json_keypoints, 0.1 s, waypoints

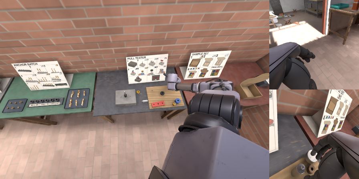R 127 -679 898, 0 1 -100, -42 -91 -1, 48, tips 15 15 124, 23 78 126, 5 77 125, -13 77 122, -35 79 109. L 231 326 981, 50 12 -86, 35 -94 7, 96, tips 15 12 123, 26 -105 124, 5 -106 125, -16 -106 122, -40 -102 103. Base. Head -59 63. Camera 192 -54 1748, 23 -39 -89, -86 -51 0
{"right": {"points": [126.6, -680.4, 1017.7, 141.0, -648.2, 898.1, 112.6, -710.0, 897.4], "thumb": [14.6, 14.8, 124.1], "index": [23.3, 78.4, 125.6], "middle": [5.0, 77.3, 125.2], "ring": [-13.5, 77.0, 121.8], "little": [-34.7, 78.5, 109.3]}, "left": {"points": [170.8, 312.0, 1083.6, 251.2, 272.2, 985.0, 210.9, 380.7, 976.6], "thumb": [15.0, 12.0, 123.1], "index": [25.9, -105.4, 124.4], "middle": [5.0, -106.2, 125.3], "ring": [-16.1, -106.4, 121.7], "little": [-39.7, -102.0, 103.2]}, "base": [0.0, 0.0, 0.000], "head": [-1.032, 1.102]}

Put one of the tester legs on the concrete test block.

{"right": {"points": [126.7, -681.3, 1012.7, 141.4, -649.2, 892.9, 112.6, -711.8, 892.4], "thumb": [14.6, 15.0, 124.2], "index": [23.1, 79.5, 125.8], "middle": [5.0, 78.0, 125.2], "ring": [-14.1, 78.8, 121.6], "little": [-34.5, 78.8, 109.2]}, "left": {"points": [170.8, 312.1, 1084.2, 251.2, 272.3, 985.7, 210.9, 380.8, 977.3]}, "base": [-0.2, 0.3, 0.000], "head": [-1.019, 1.103]}
